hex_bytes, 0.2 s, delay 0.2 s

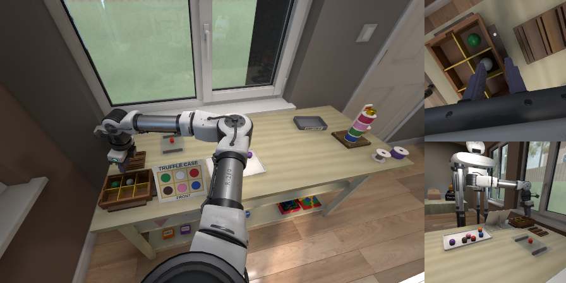R -350 514 414, -25 97 0, 1 0 100, 30. Base. Camera 1372, 0 68 74, 100 0 0

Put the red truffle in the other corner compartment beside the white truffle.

5EA98074F78E7BAA1BB97800800800
